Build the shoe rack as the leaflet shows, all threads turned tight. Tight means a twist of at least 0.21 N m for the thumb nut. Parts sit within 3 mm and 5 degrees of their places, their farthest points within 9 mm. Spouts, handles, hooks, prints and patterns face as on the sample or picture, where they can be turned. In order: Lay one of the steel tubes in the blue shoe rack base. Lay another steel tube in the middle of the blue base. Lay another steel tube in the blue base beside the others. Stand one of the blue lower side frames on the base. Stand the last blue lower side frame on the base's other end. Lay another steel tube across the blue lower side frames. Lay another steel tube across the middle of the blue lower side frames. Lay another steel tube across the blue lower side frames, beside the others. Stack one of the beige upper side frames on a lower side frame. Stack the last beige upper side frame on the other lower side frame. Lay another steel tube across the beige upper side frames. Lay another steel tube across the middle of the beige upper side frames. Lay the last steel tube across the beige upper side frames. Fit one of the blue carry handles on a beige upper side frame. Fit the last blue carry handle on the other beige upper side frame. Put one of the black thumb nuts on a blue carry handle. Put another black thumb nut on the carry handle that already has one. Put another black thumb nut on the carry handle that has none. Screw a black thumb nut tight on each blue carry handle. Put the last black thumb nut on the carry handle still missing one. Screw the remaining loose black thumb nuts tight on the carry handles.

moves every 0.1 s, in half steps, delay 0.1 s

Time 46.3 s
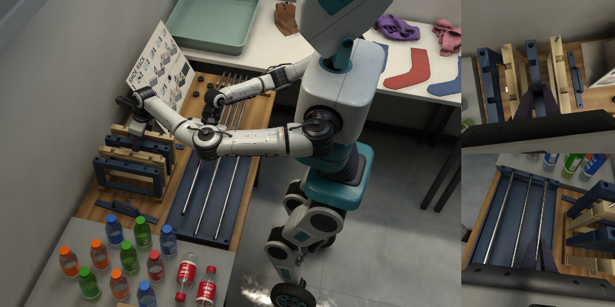C548 R488848532480586454403489522012e563797606 L434832544481598504522500597023e501761489

R473512452
R486520475
R495524494
R500516500
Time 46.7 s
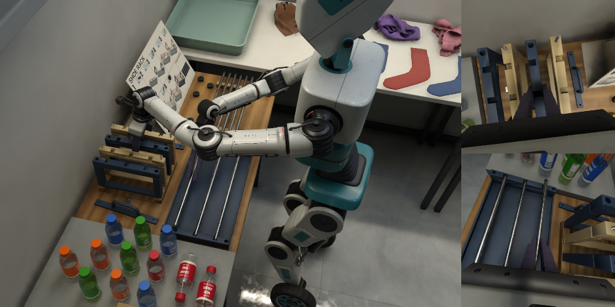C548 R484852526479586454403487521012e561795599 L434832544481598504522500597023e501761489

R501506501
hold
hold
R501508501501500501500
R503516500
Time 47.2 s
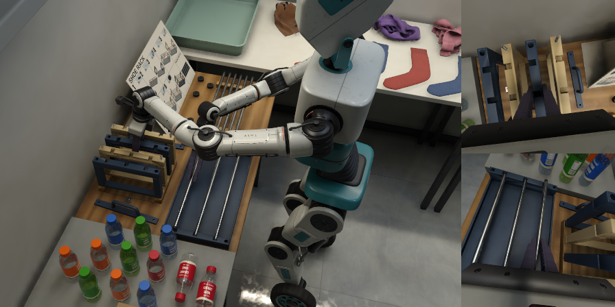C548 R485853526478586454403487521012e561796599 L434832544480598504522500597023e501761489

R501520499
R501518499
R500510497
R497504494
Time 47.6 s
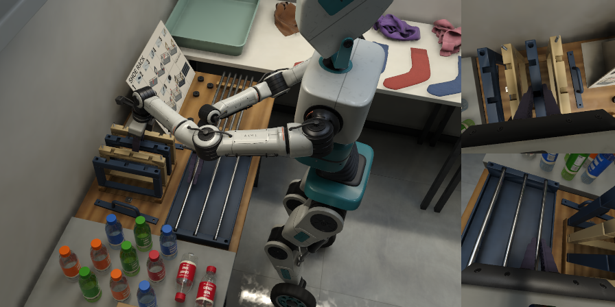C548 R485856525478586455403487521012e562797598 L434832544480598504522500597023e501761489

R497504494499500501500
R499508496496500501500
R500510494496500501500
R499510496496500501500
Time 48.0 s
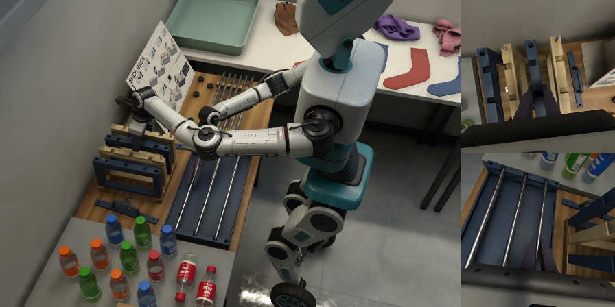C548 R485858525478585453403487522012e563798598 L434832545480598504522500597023e501761489

hold
R500502497
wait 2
R499504496500500500510
R499504496500500500506
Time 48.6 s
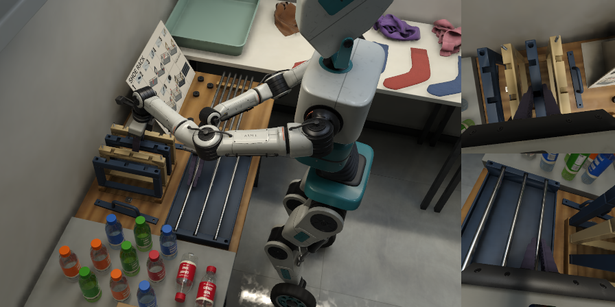C548 R485859525477584452403486522012e563798598 L434832545480598504522500597023e501761489

hold
hold
R503490500
R506474500
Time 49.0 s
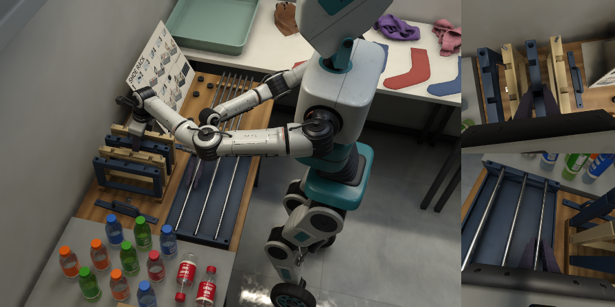C548 R485858524477584451403486522018e563798598 L434832544480598504522500597023e501761489

R510466515e506506519
R521464535500500497500
R532474563
R541484584499500496500
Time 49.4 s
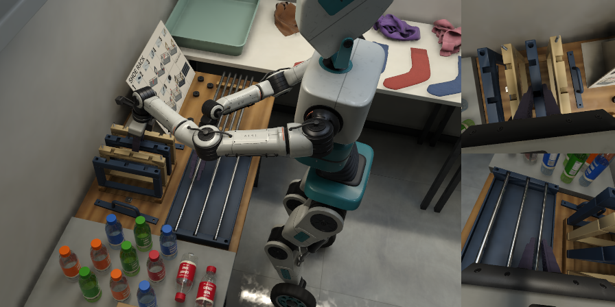C548 R489851532478585452403487522018e566800607 L434832544481598504522500597023e501761489

R544492595 L500492500
R546492596499500496500 L500478500
R547494598499500496500e550510574 L504460499
R547492598499500496500e551506569 L514450498
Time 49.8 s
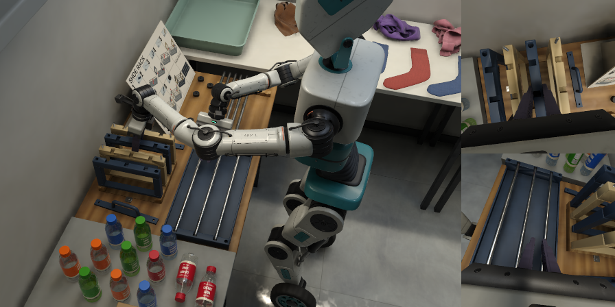C548 R500849556480585451403490522018e576803625 L435826544480598504522500597023e500759488

R547494598499500496500e553500568 L536452492
R546494596499498496500e553494565 L566458484
R546494596499498496500e553490563 L586466477e503486419
R546492596499500496500e555486558 L593468476
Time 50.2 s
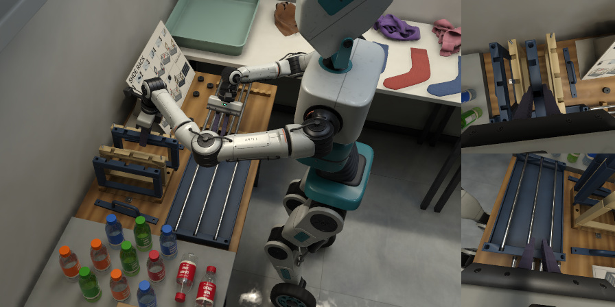C548 R510847577482585450403492522018e588802639 L450818540479598504522500597023e500756474

R546494596499500496500 L596468476
R544496597 L596468476
R544498597500500494500 L596468476
R546496596 L596468476
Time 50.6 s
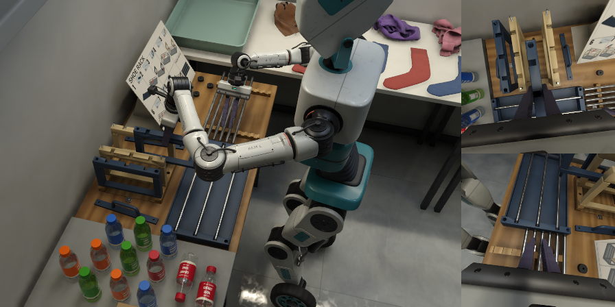C548 R520846598484585450403495523018e601798651 L471810535480598505522500597023e503753461

R546498596499500496500 L595468477
R546500596 L596468476
R544500595500500497500 L596472481
R543502593500500494500 L598480493
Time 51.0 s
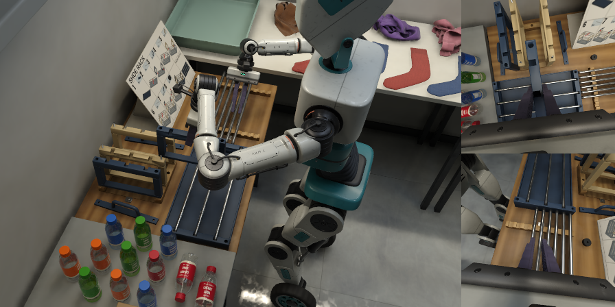C548 R530846619486585450403497523018e613791659 L491804531480598505522500597023e505751454

R535508578 L590500516
R527520554 L573524545
R515528529500500497500 L552544564
R504528513 L531552571e482522573
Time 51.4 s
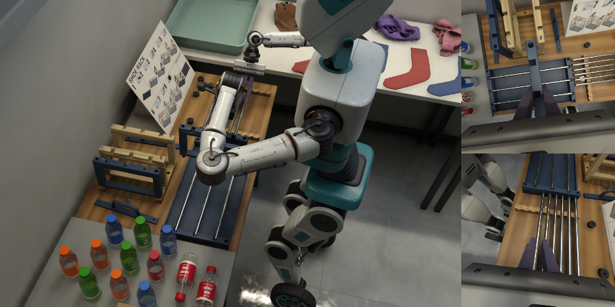C548 R535850629488585449403499523018e618788662 L505809539480598504522501597023e502754464

R500522503 L515550565
R501512499 L508538551
L506526537
L504520526
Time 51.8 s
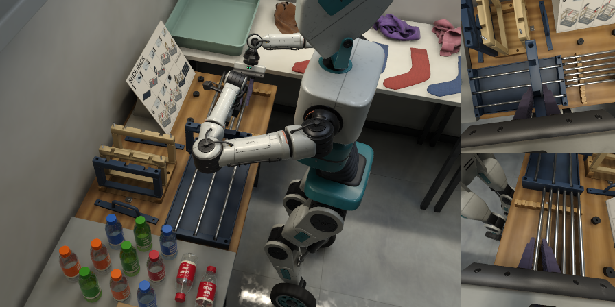C548 R535853630488585449403500523018e618789661 L507818551481598504522501597023e500758476

L503512516
hold
L501500501
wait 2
L502498514500498500500
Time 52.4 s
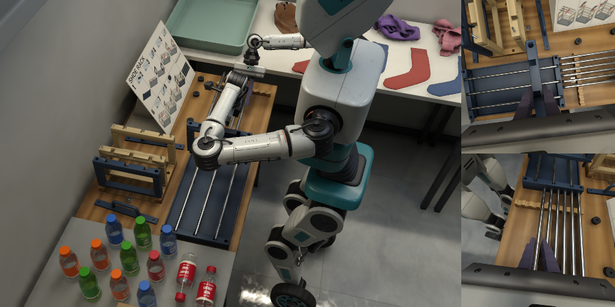C548 R535853629488585449403500523018e618789661 L508820553481598504522500597023e500759478

L507498532
L513500553
L516502569
L518502575
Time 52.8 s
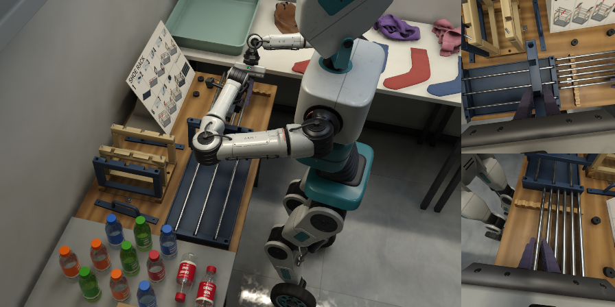C548 R535853630488585449403500523018e618789661 L510820561481598504521500598023e500760489

L516502569
L511506549
L506512527
L502516511
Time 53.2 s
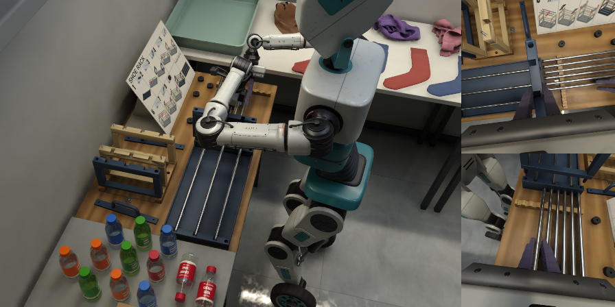C548 R535853630488585449403500523018e618789661 L513821574481598504521501598023e502761501

L501516504
L500514500
L500512500
L501514499
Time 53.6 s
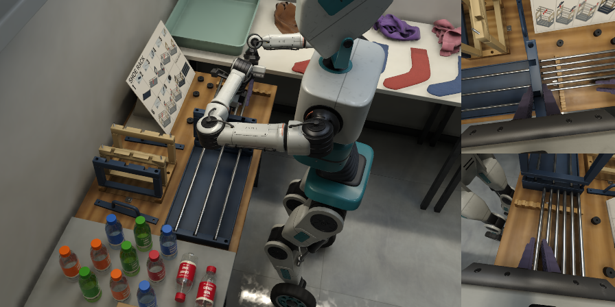C548 R535853629488585449403500523018e618789661 L513824575481598504521500598023e503762501

L501516499
L501518499
hold
R499500501
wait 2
L500522497
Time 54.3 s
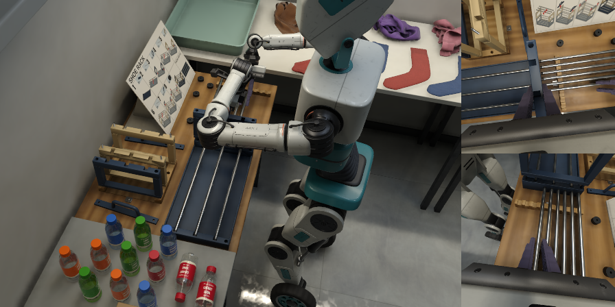C548 R535853630488585449403500523018e618789661 L513824575481598504521500598023e503762501

L500526497
L500530497
L500532497
hold
L502532496
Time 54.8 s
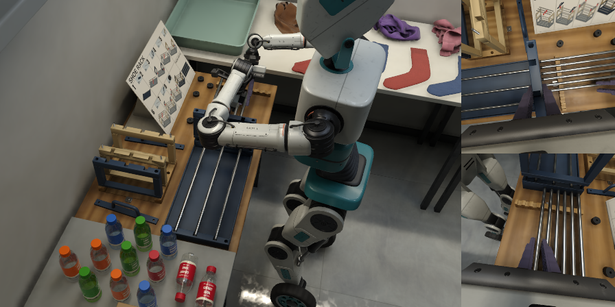C548 R535852630488585449403500523018e618789661 L513825575480598504521500598024e503762501

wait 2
L502526496
L502518496
L502510496
L502502496
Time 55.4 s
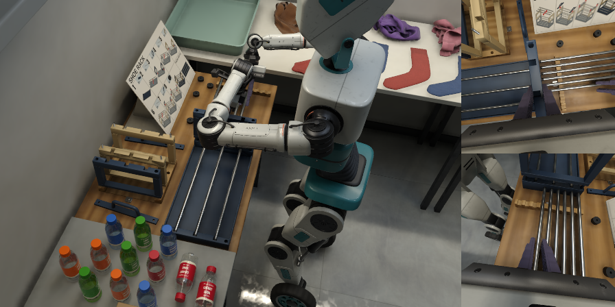C548 R535853630488585449403500523018e618789661 L513825575480598505521500598023e503762501

L501494499
L500486500
hold
hold
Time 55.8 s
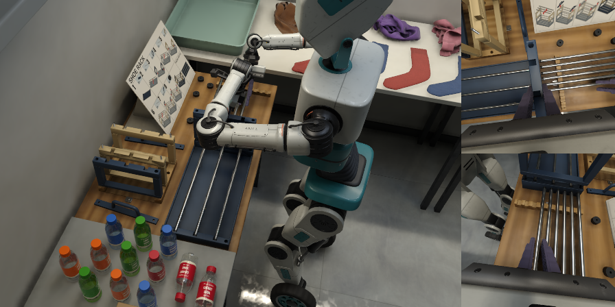C548 R535853630488585449403500523018e618789661 L512823575481598504521500598023e502761501

hold
hold
L501502499501502501500
L501502499501502504500
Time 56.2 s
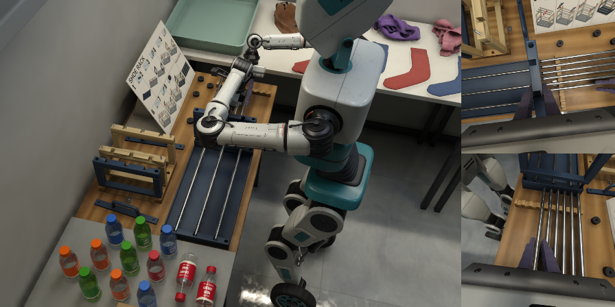C548 R535853630488585449403500523018e618789661 L513823575480598504522500598023e502761501

L501502499
hold
hold
L500504500
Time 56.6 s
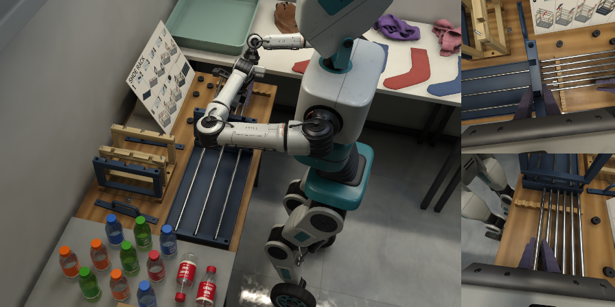C548 R535853630488585449403500523018e618789661 L513824575479598505522500597023e502762501

L500508500
L501510499
L501510499
L499512499
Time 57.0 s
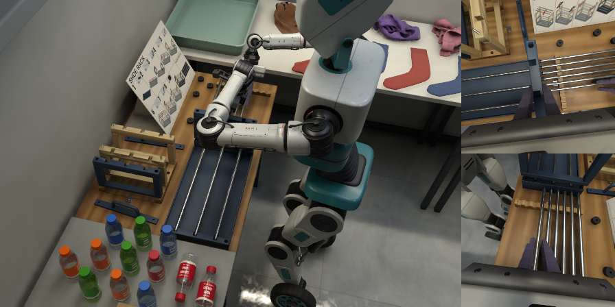C548 R535853630488585449403500523018e618789661 L513825575479598505522500597023e503762500

L500514500
L500512500
hold
L500510497500500500500
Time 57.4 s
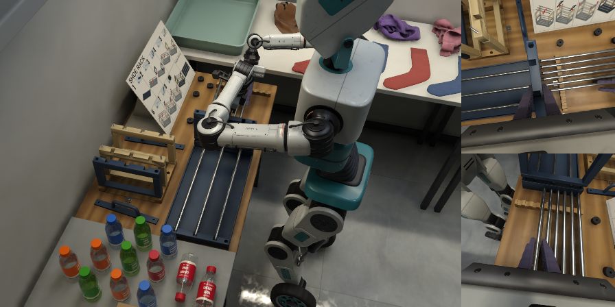C548 R535853630488585449403500523018e618789661 L513826575479598505522500597024e503763501

hold
hold
L500514500
L500522500
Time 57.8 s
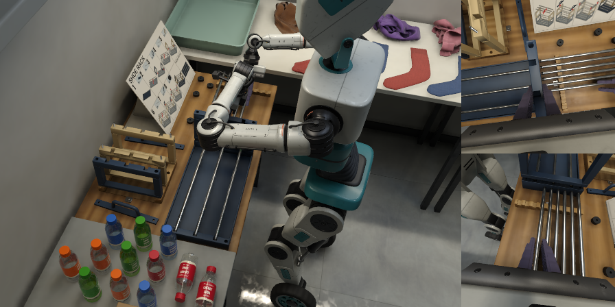C548 R535853630488585449403500523018e618789661 L513827575479598505522500597024e503763500

L499528499
L499532499
L497532500
L499530499
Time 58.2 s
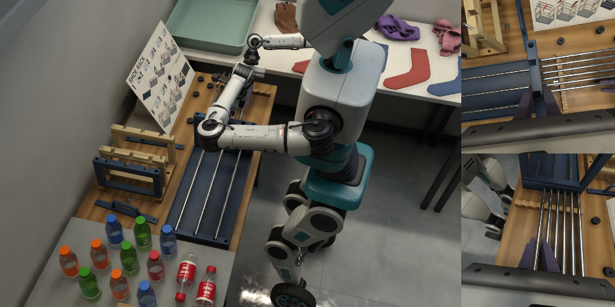C548 R535852630488585449403500523018e618789661 L513829575479598505522500597024e503765501

hold
L497530497
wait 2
L499522499
L499514499
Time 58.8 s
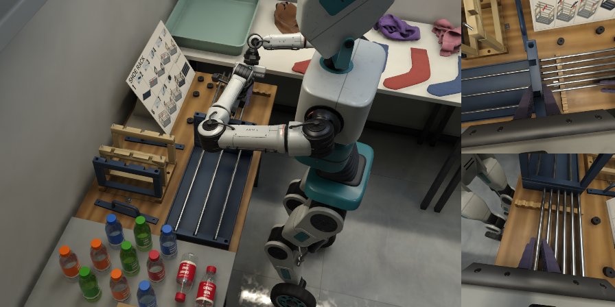C548 R535852629488585449403500523018e618789661 L513829575479598505522500597024e503765500

L500506497
L500498497
hold
hold
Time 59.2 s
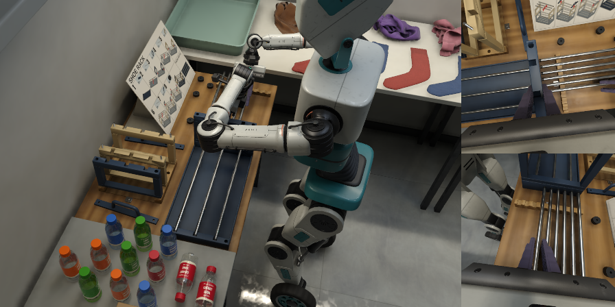C548 R535853630488585449403500523018e618789661 L513829575479598505522500597024e503765500

hold
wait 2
L500502500500500500513
hold
hold
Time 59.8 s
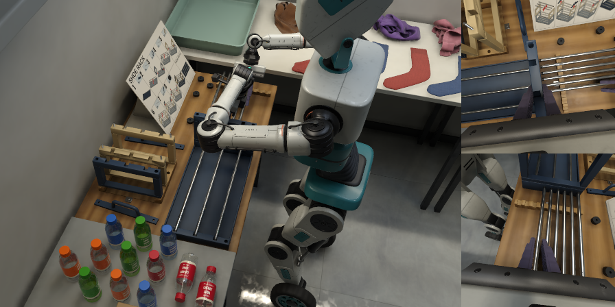C548 R535852630488585449403500523018e618789661 L513829575479598505522500597034e503765500

hold
L500498500
L500484500
L499466499
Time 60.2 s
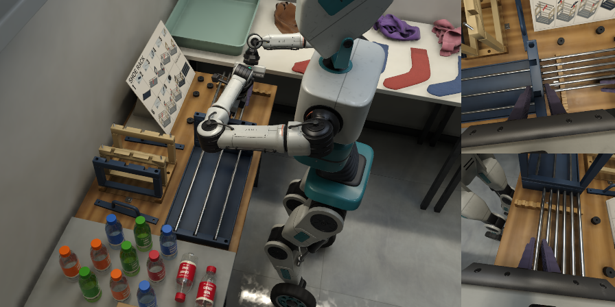C548 R535853630488585449403500523018e618789661 L513827575479598505523500597037e503764500

L493442495
L482430489
L452450468
L424478448
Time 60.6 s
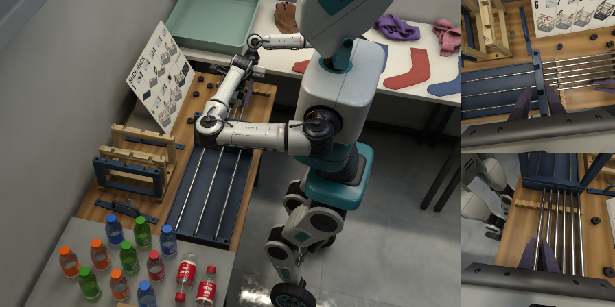C548 R535853630488585449403500523018e618789661 L508816571479598505522500597037e501758496

L409492440499500499500
L409494440
L410494441
L410496438
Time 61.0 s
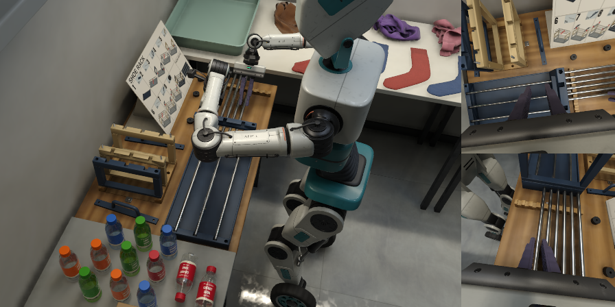C548 R535853630488585449403500523018e618789661 L488814558480598505523500597037e500756480

L410496438
L409496440
L409496440
L409496440
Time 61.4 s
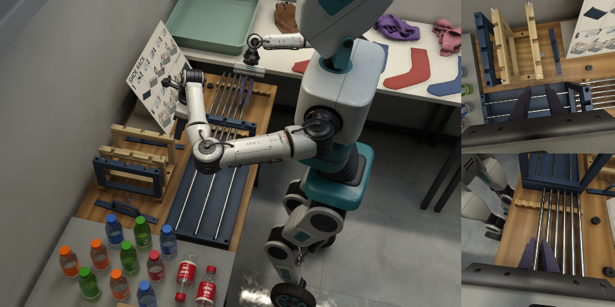C548 R535853630488585449403500523018e618789661 L468814544480598505523500597037e501755469

L410496441500500500500
L411498440
L410498438
L409496440
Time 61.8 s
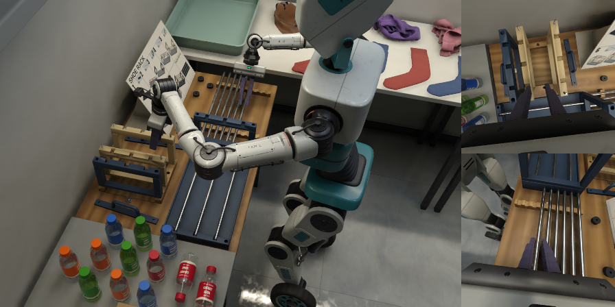C548 R535853630488585449403500523018e618789661 L446813529481598505523500597037e502754465

L413496441
L418500447
L436510458499500501500
L458522474
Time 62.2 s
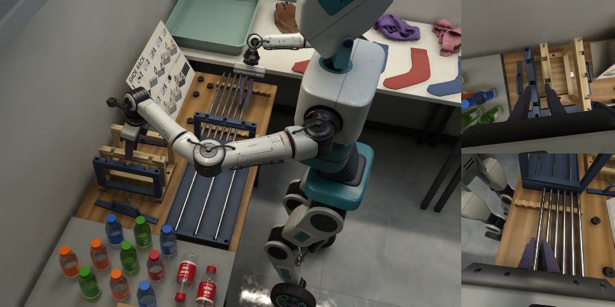C548 R535853630488585449403500523018e618789661 L430814519481598505523500597037e501753468

L481528488
L495526497
L499516501
L501506501
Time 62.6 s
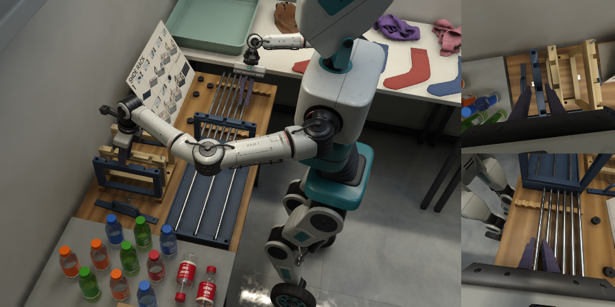C548 R535853630488585449403500523018e618789661 L428818518481598504523500597037e501755469

hold
hold
L500510500500498500500
R500502500 L499522501
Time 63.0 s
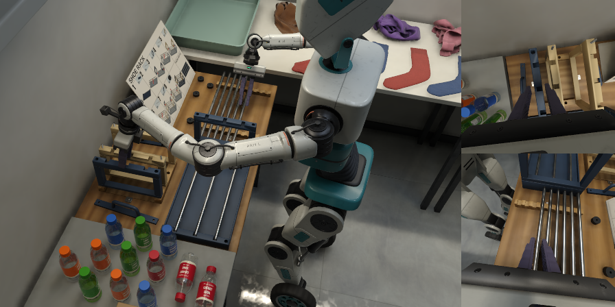C548 R535853630488585449403500523018e618789661 L428819518481598504522500598037e501755469

R500510497 L499530501
R500518497 L500534500
R499522499e498516489 L501536499
R500524500e498516489 L500534500
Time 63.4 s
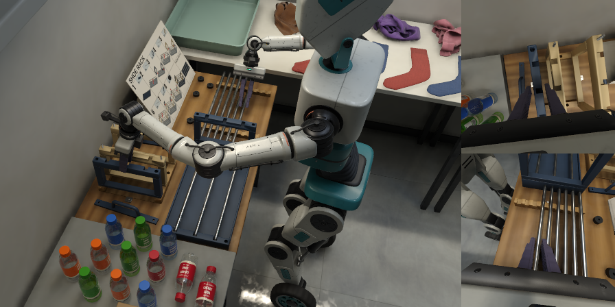C548 R535856629488585449403500523018e618791660 L428826518481598504522500598037e501758470

R501524501e497510494 L500532500
R500522500 L500526500
L500516500
R500504500
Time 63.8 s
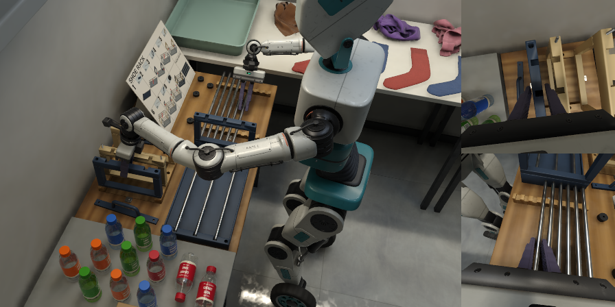C548 R535860629488585449403500523018e617792659 L428832518481598504522500598037e502761470

R500500500500498500500
R500500500500498500482 L500500500500500500463
hold
hold
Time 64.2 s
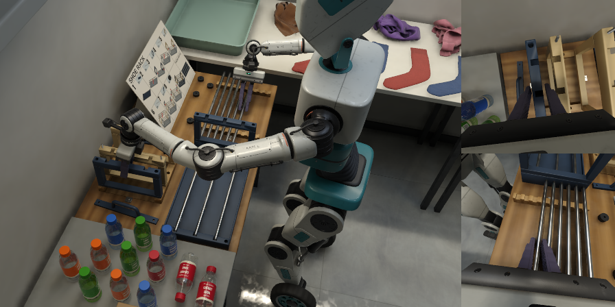C548 R535860629489585449402500522018e617792659 L428832518481598504522500598037e502761470

hold
hold
hold
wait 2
L500482500
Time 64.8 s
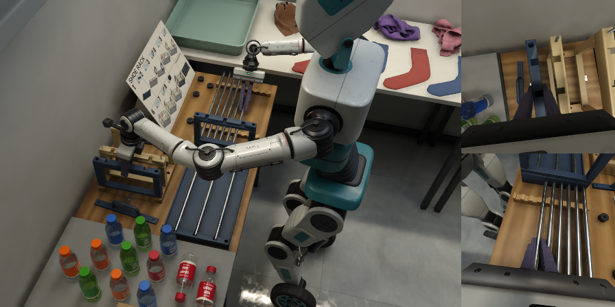C548 R535860629489585449402500522012e617792659 L428832518481598504522500598023e502761470

L501464499
L512450495
L528446486e505472458
L557458471
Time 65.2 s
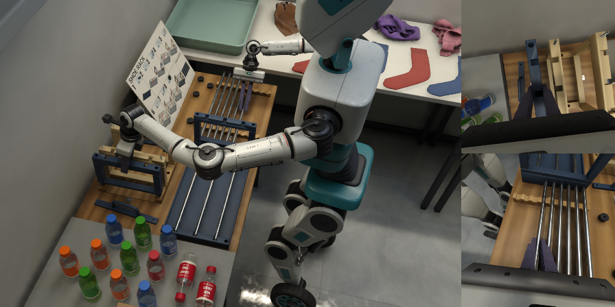C548 R535860629489585449402500522012e617792659 L430824517480598504522500598023e502756465

L582476456
L595490450
L599496449
L601500450
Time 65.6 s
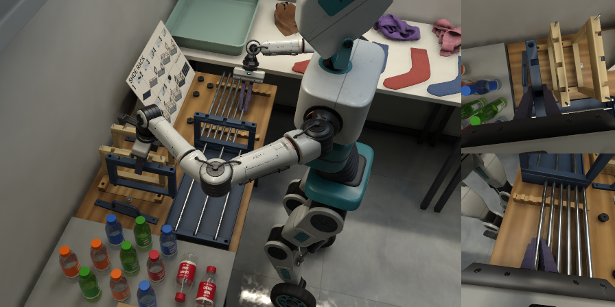C548 R535860629489585449402500522012e617793659 L450819506479598504522501598023e510755444

L601500450
L599500449
L599500449
L596500452500500497500
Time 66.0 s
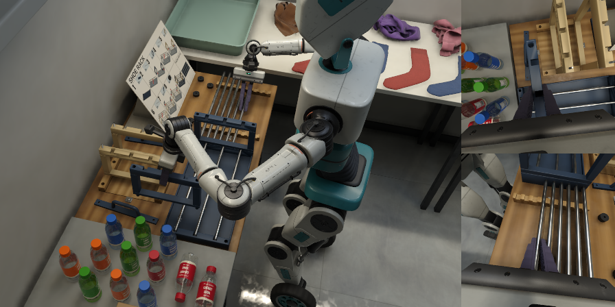C548 R535860629489585449402500522012e617793659 L469819496480598504522500598023e524753427

L590500454
L576500462
L558498472
L541500480
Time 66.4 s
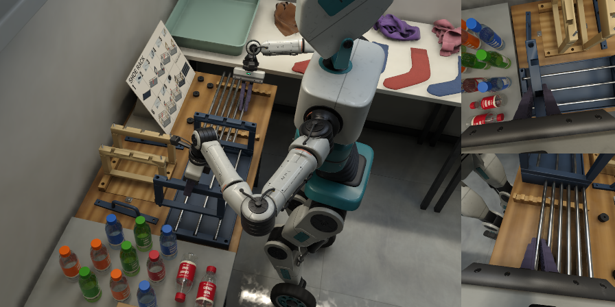C548 R535860629489585449402500522012e617793659 L489819487480598504522500598023e537750417

L529500485
L515500492
hold
hold
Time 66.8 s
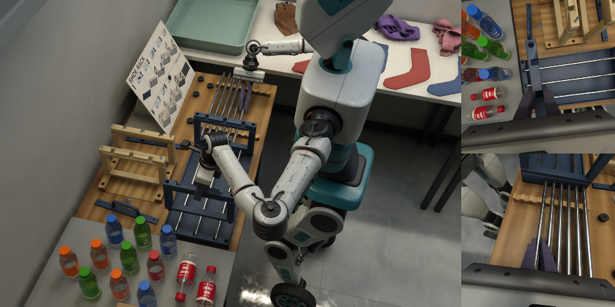C548 R535860629489585449402500522012e617793659 L493819485481598504522500598023e540749415

L498500489
L493500474
L490500458
L489502448
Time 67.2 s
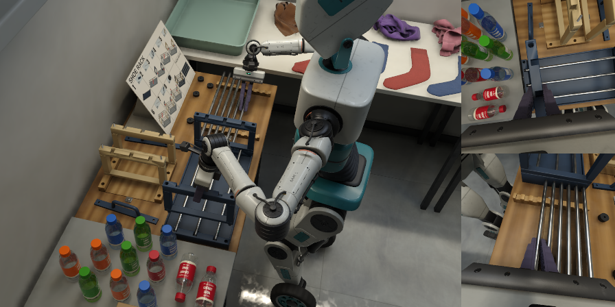C548 R535860629489585449402500522012e617793659 L492820481481598504522500598023e544748413

L489504448
L490506456
L492510473
L496514487
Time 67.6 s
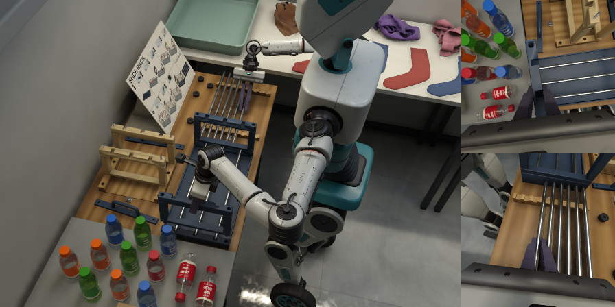C548 R535860629488585449402500522012e617793659 L489821470481598504522500598023e550745411

L499510496
hold
hold
L501504501500502500500
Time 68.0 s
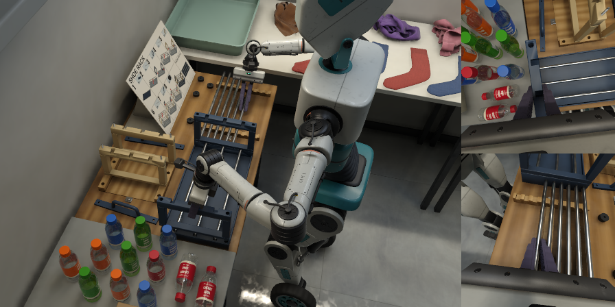C548 R535860629489585449402500522012e617793659 L489823470481598504522500598023e550745411

L501508501
L501510501
L500510500
L500512500
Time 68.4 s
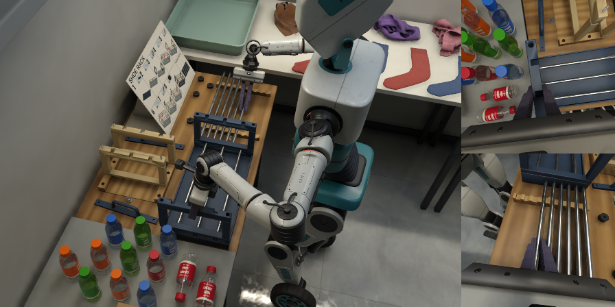C548 R535860629489585449402500522012e617793659 L489825470481598504522500597023e550746411

L500512500
L500512500
hold
hold
